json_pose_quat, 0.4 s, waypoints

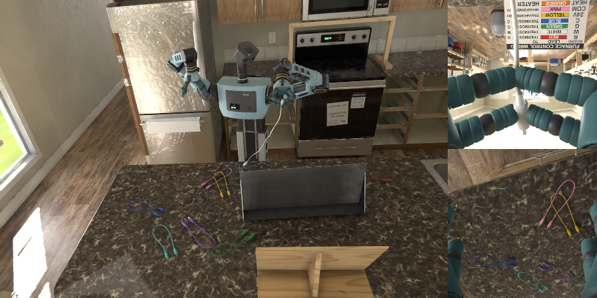R 364 -194 450, 0 0 -100, 0 100 0, 112, tips 19 -66 131, 19 66 131, -19 66 131, -19 -66 131. L 534 321 487, 81 14 -58, -18 98 -1, 0, tips 19 0 107, 19 -10 106, -19 -10 108, -19 10 108. Base. Camera 1883 542 1146, -78 -31 -54, -31 95 -8
{"right": {"position": [0.364, -0.194, 0.450], "rotation": [0.001, -0.001, -1.000, -0.001], "gripper": 0.112, "thumb": [0.019, -0.066, 0.131], "index": [0.019, 0.066, 0.131], "middle": [-0.019, 0.066, 0.131], "ring": [-0.019, -0.066, 0.131]}, "left": {"position": [0.534, 0.321, 0.487], "rotation": [0.459, -0.082, 0.884, 0.037], "gripper": 0.000, "thumb": [0.019, 0.000, 0.107], "index": [0.019, -0.010, 0.106], "middle": [-0.019, -0.010, 0.108], "ring": [-0.019, 0.010, 0.108]}, "base": [0.000, 0.000, 0.000]}

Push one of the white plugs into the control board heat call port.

{"right": {"position": [0.363, -0.194, 0.450], "rotation": [0.000, -0.001, -1.000, 0.001]}, "left": {"position": [0.532, 0.321, 0.488], "rotation": [0.459, -0.081, 0.884, 0.036], "thumb": [0.019, -0.010, 0.097], "index": [0.019, 0.007, 0.091], "middle": [-0.019, 0.009, 0.091], "ring": [-0.019, -0.009, 0.090]}, "base": [0.009, 0.096, 0.163]}
